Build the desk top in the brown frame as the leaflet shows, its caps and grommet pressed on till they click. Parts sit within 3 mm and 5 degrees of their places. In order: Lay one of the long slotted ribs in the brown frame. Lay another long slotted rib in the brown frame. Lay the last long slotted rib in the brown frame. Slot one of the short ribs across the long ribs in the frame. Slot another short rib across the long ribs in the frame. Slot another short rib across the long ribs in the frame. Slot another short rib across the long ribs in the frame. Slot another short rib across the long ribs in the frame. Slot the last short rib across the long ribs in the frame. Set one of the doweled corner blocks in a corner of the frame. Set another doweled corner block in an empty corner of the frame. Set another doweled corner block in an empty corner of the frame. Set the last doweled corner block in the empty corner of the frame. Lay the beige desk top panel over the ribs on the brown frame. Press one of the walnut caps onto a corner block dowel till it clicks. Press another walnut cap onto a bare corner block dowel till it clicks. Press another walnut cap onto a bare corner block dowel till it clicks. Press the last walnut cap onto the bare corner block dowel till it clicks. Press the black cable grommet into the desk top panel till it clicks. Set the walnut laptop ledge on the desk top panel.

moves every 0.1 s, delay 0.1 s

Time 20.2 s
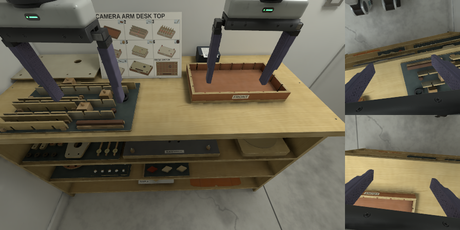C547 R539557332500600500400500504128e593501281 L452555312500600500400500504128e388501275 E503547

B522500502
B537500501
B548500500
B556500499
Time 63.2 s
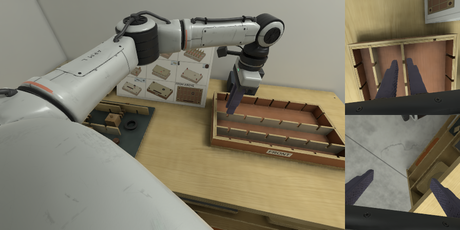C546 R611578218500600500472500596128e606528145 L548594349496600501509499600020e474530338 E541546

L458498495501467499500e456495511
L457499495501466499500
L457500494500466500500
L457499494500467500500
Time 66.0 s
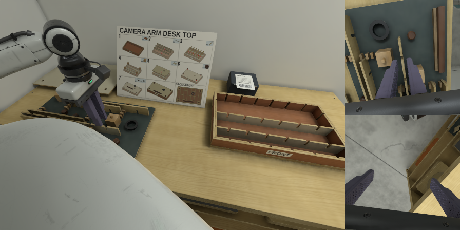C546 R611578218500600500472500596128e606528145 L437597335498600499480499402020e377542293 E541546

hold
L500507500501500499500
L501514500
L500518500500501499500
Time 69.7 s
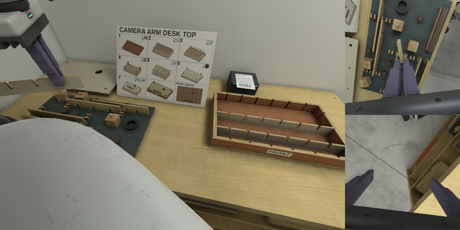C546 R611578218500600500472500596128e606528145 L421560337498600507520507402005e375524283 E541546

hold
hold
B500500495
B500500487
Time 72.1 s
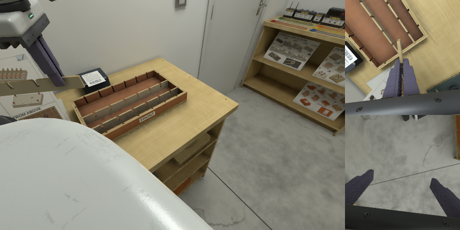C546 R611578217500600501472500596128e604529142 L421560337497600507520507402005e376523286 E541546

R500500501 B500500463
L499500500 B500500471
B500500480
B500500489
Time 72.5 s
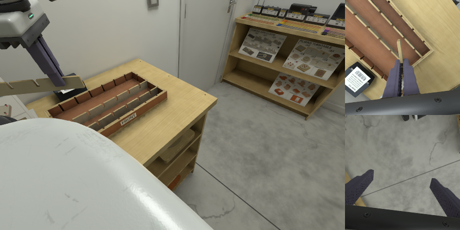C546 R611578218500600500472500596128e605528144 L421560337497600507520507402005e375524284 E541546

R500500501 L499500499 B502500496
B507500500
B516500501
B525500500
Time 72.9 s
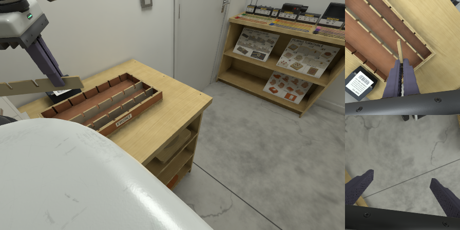C546 R611577218500600501472500596128e607528146 L421560337498600507520507402005e376524284 E541546

L501500502 B534500500
B542500500
B549500500
B555500499
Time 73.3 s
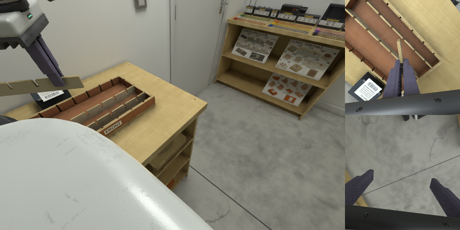C546 R611577218500600500472500596128e608528147 L421560337498600507520507402005e377524285 E541546

B559500499
B563500500
B566500500
B568500500
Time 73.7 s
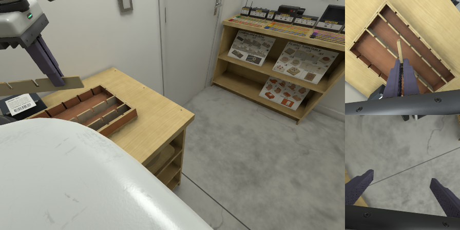C546 R611578218500600500472500596128e609528148 L421560337498600507520507402005e378524286 E541546

B568500500
B567500500
B565500500
B562500500
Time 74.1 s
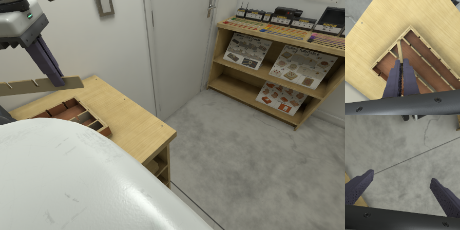C546 R611578218500600500472500596128e608528147 L421560337498600507520507402005e377523286 E541546

B558500500
B552500499
B546500499
B539500500
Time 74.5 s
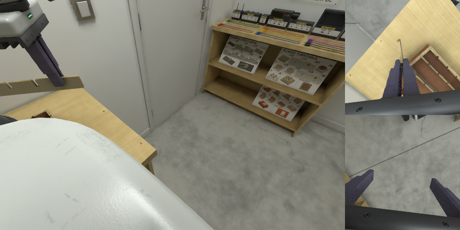C546 R611578218500600500472500596128e607528146 L421560337497600507520507402005e376523285 E541546

B531500500
B523500500
B514500500
B506500502
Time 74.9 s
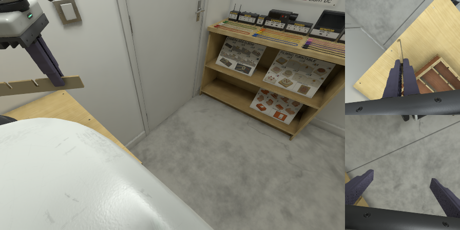C546 R611578218500600500472500596128e606528145 L421560337497600507520507402005e375523283 E541546

B501500511
B499500528
L499500499 B499500544
R500500501 L499500499500499500500 B500500550
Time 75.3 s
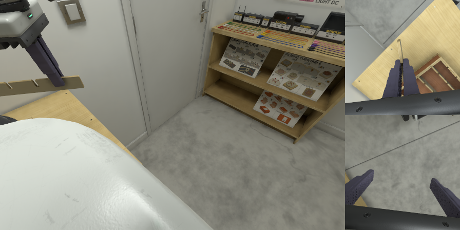C546 R611578218500600500472500596128e607528147 L421560337497600507520507402005e373523281 E541546

R500500501 L499500500 B501500545
B501500530
B500500512
R500500498 L501499500
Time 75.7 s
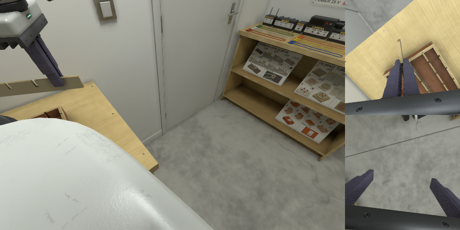C546 R611578218500600500472500596128e606528145 L420560337498600507521507402005e375523282 E541546

hold
R500500500
hold
hold
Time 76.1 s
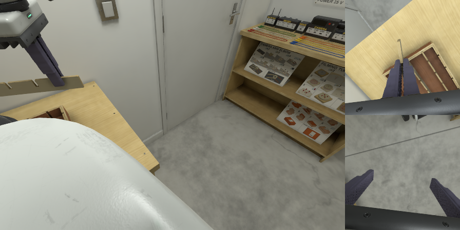C546 R611578218500600500472500596128e606528145 L421560337498600507521507402005e375523283 E541546

hold
L494504501500498500500e498494489
L486510502501495500500e498488479
L477516502502491500500e498485469
L469521503502489500500e498489467
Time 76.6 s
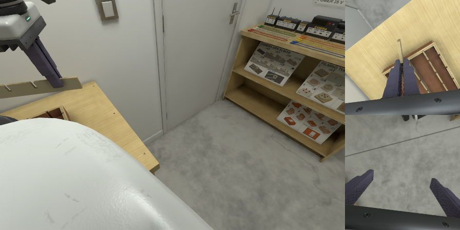C546 R611578218500600500472500596128e606528145 L416563338498600507526508404005e374519275 E541546

L461526505503486500500
L456530506503484500500e497509476
L455531506503484501500e497513480
L457530506503485501500e498512484
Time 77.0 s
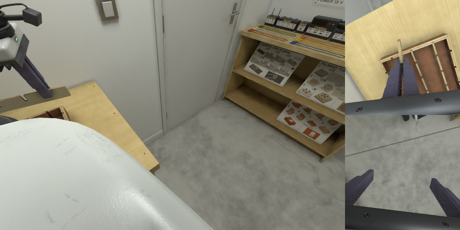C546 R611578218500600500472500596128e606528145 L399575340497599510546511412005e373522263 E541546

L464528505502487501500e499507489
L473525503502490501500e500504493
L485521502501494501500e499506495
L495516501e499505498
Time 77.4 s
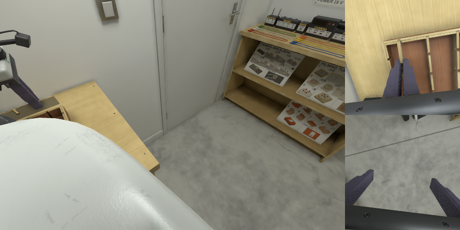C546 R611578218500600500472500596128e606528145 L385587342495599513561513422005e373525259 E541546

L500509500e500500501
hold
hold
hold
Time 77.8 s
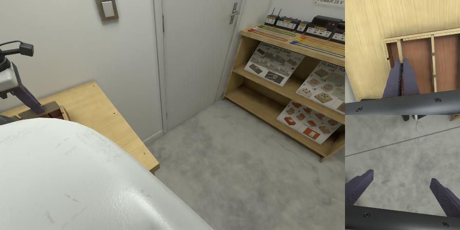C546 R611578218500600500472500596128e606528145 L384591342494599513562514422005e373525259 E541546

L499501500
L499503500500501500500
L500505500501501499500
L500505500
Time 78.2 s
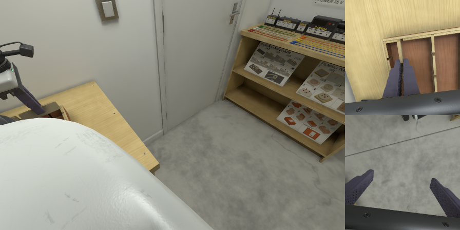C546 R611577218500600500472500596128e606528145 L384592342495599514561514422005e373526259 E541546

L500505500
L501504500501499499500
L501502499
L502501499501498498500
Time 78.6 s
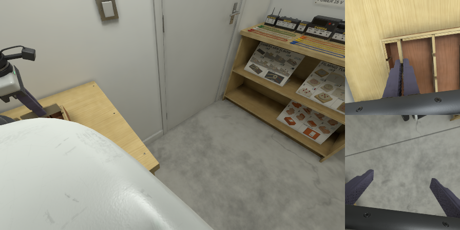C546 R611578218500600500472500596128e606528145 L384594341494599514561514422005e373526258 E541546

L502501499501498498500
L500502500500499497500
L498503501498500496500
L497503500
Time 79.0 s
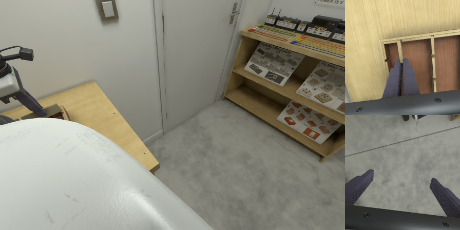C546 R611578218500600500472500596128e606528145 L384594342498599513563511423005e372527259 E541546

L496504499498500499500
L496504499500500501500
L498503499501500502500
L498503499501500502500
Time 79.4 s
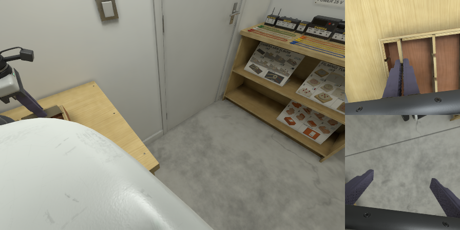C546 R611578218500600500472500596128e606528145 L383596341498599511563510423005e372526259 E541546

L498503499501500502500
L499503498
L500501496501501501500
L500501496501501501500
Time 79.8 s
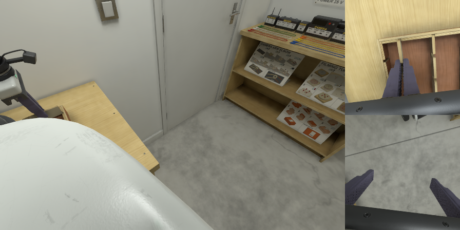C546 R611578218500600500472500596128e606528145 L384597341497599512562511422005e372526259 E541546

L501501495500501501500
L501502496499501500500
L501503498497501498500
L501505500496500497500
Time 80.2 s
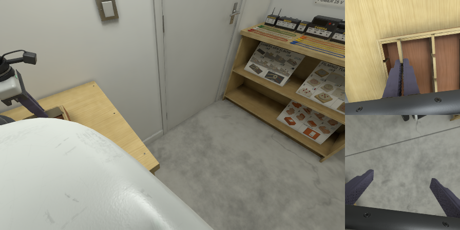C546 R611578218500600500472500596128e606528145 L384597341497599511562510422005e372526260 E541546

L501505501496500497500
L501505501496500497500
L500505501497500497500
L500505501498500497500
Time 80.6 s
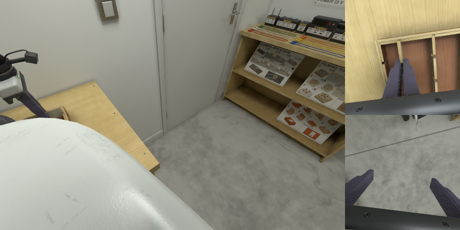C546 R611577218500600500472500596128e606528145 L384600341503600505562502422005e372527264 E541546

L500505501499500498500
L500505501499500499500
L501505501
L501505501
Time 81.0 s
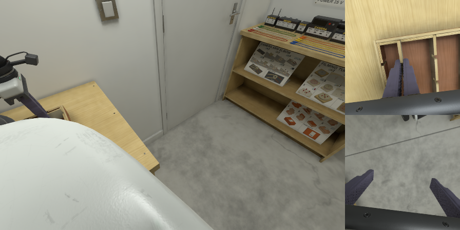C546 R611577218500600500472500596128e606528145 L384602342505600503562500422005e372528265 E541546

L501505501501500499500
L501506501
L501506501
L501506501
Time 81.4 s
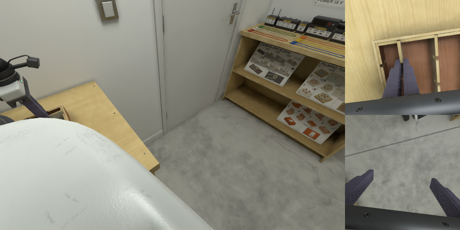C546 R611578218500600500472500596128e606528145 L384604342505600503562500422005e372528265 E541546

L500506501
L500506500501500500500
L499505500500500500500e499506498
L499503500e499506498
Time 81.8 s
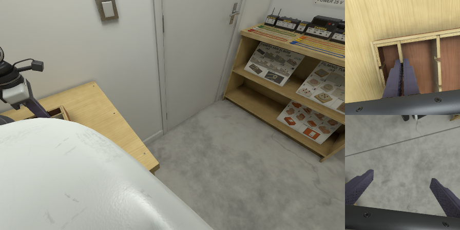C546 R611578218500600500472500596128e606528145 L384607342503600503562500422005e372529266 E541546

Le500502499
hold
hold
L500500500
